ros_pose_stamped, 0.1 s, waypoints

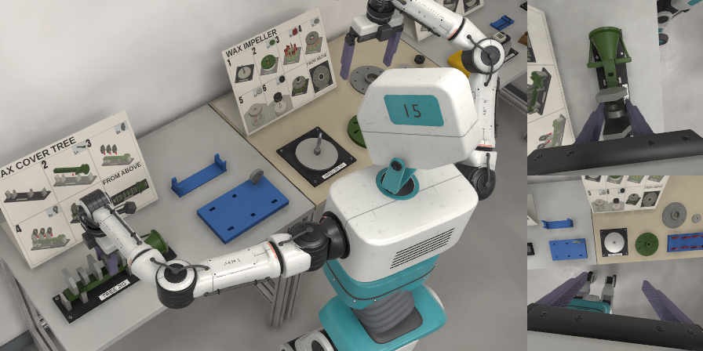R 435 -147 467, 0 0 -100, 0 -100 0, 128. L 373 636 94, 1 -1 -100, -98 -22 0, 47. Base. Camera -619 803 1631, 54 -34 -77, -46 -89 7
right_pose: {position: {x: 0.4354, y: -0.1467, z: 0.4667}, orientation: {x: 1.000, y: 0.000, z: 0.000, w: 0.000}}
right_gripper: {position: 0.1280}
left_pose: {position: {x: 0.3734, y: 0.6362, z: 0.0941}, orientation: {x: 0.781, y: -0.624, z: 0.004, w: 0.001}}
left_gripper: {position: 0.0468}
base: {forward: 0.0000, left: 0.0000, turn_left: 0.000}

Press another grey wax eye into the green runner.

right_pose: {position: {x: 0.4351, y: -0.1466, z: 0.4666}, orientation: {x: 1.000, y: 0.000, z: 0.000, w: 0.000}}
left_pose: {position: {x: 0.3733, y: 0.6362, z: 0.0940}, orientation: {x: 0.781, y: -0.624, z: 0.001, w: -0.004}}
left_gripper: {position: 0.0628}
base: {forward: -0.0003, left: 0.0000, turn_left: 0.000}
